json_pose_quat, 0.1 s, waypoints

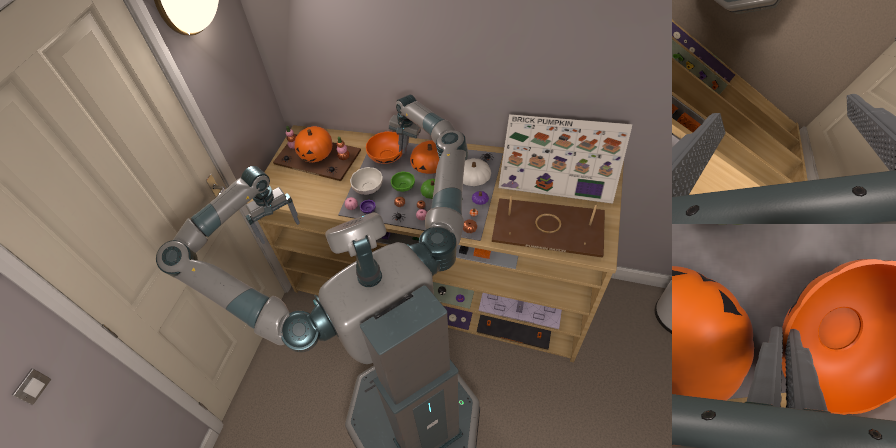R 764 -545 74, 15 9 -98, 85 50 17, 5. L 507 127 293, 0 0 -100, 0 100 0, 128. Base. Camera -650 233 1581, 62 -17 -76, -47 -86 -20
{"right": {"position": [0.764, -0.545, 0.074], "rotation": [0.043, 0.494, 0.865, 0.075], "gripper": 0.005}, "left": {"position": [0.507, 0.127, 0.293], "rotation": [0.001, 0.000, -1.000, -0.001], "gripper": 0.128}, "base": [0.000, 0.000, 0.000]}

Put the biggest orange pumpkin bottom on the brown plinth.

{"right": {"position": [0.760, -0.545, 0.096], "rotation": [0.046, 0.494, 0.865, 0.075], "gripper": 0.000}, "left": {"position": [0.507, 0.128, 0.293], "rotation": [0.001, 0.000, -1.000, 0.000]}}
